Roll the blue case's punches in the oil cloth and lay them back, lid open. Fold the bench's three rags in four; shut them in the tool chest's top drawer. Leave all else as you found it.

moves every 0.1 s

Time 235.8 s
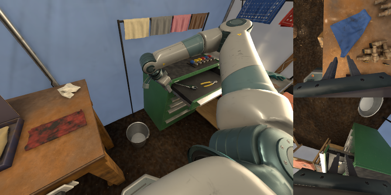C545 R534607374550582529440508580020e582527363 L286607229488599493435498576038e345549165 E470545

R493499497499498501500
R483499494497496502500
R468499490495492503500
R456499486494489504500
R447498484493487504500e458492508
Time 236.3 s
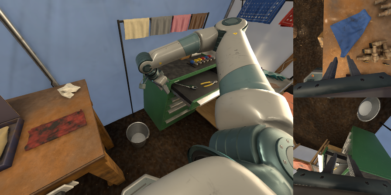C545 R526606372546584529435510575042e576526364 L286606229488599493435498576038e345549165 E470545

R444498482493487504500
R443498482492487505500
R443498481492487505500
R443498481492486505500
R443498482492486505500e457497503
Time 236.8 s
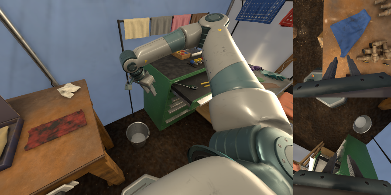C545 R504605365536589527422513562042e560524367 L286606229488599493435498576038e345549165 E470545

R443498481492486505500
R442498481492486506500
R443498481492486505500
R442498481492486505500
R443498481492486505500
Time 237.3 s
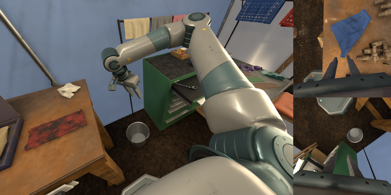C545 R482605358526594523412514545042e544523367 L286606229488599493435498576038e345549165 E470545

R442498481492487506500e459503497
R443498481492487506500
R443497481492487505500
R443497481493486505500
R443498480493486505500
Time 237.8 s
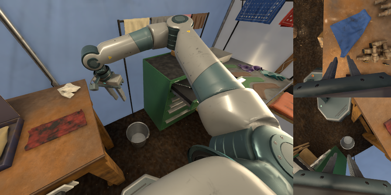C545 R459604351517597517404512527042e528525365 L287606229488599493435498576038e346549165 E470545

R444501480494485505500
R444503481495485504500
R445505481496485503500e454509487
R444506481496485503500
R444506481496485503500
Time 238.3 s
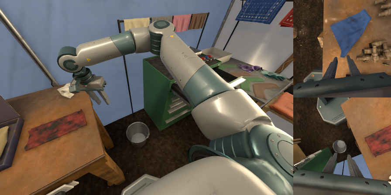C545 R437605344510599512401509507042e511528361 L287606229488599493435498576038e346549165 E470545

R444507481496484503500
R445507481497484503500
R445507481497484504500
R445506481497484504500
R445507481497485504500
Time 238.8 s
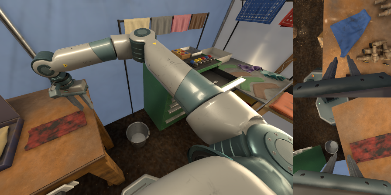C545 R416608337504600508401506486042e495533354 L287606229488599493435498576038e346549165 E470545

R445507480497485503500
R444507480497485503500
R445507480497485503500
R446509481497485503500
R449514482498485503500
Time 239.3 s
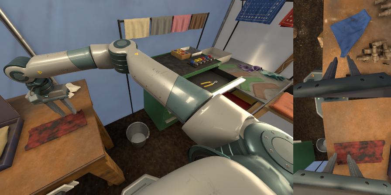C545 R394611329500600504406502466042e478539342 L287606229488599493435498576038e346549165 E470545

R452521483498486502500
R456528484499487501500
R461532486499488501500
R470532489500491500500
R478530492500493500500
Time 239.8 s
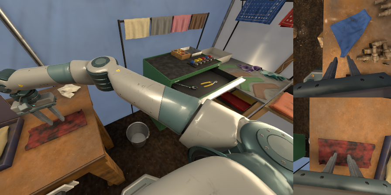C545 R377622323499600501413500450042e463549327 L287606229488599493435498576038e346549166 E470545

R488526495
R495523497
R499519499
R501515500e498515494
Re498513495 Le499499503
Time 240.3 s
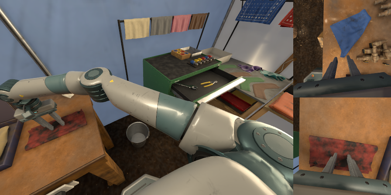C545 R373631322499600501415500447042e459555321 L287606229488599493435498576038e346549166 E470545

R502504500500500501500
hold
hold
hold
hold
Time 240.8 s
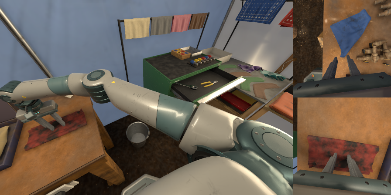C545 R373632322499600501415500447042e460557322 L287606229488599493435498576038e346548166 E470545

hold
hold
R502498499
R502497499
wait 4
R502500500
R502501500
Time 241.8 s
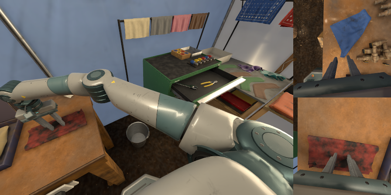C545 R373632322499600501415500447042e460557322 L287606229488599493435498576038e346548166 E470545

R502503500
R502504499
R502504499
R502504499
R502503500
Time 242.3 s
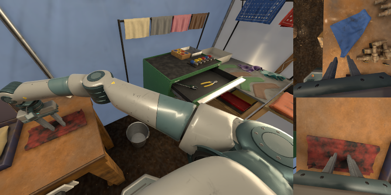C545 R373633322499600501415500447042e460557322 L287606229488599493435498576038e346548166 E470545

hold
hold
hold
R502502499500500500490
R502503499500500500490
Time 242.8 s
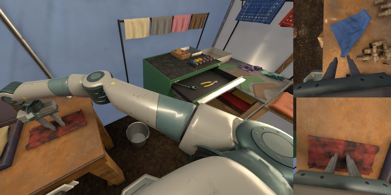C545 R373633323499600501415500447035e459558322 L287606229488599493435498576038e346548166 E470545

R502503499500500500490
R502502499500500500490
R502502499500500500490
R502503500500500500490
R502503500500500500492
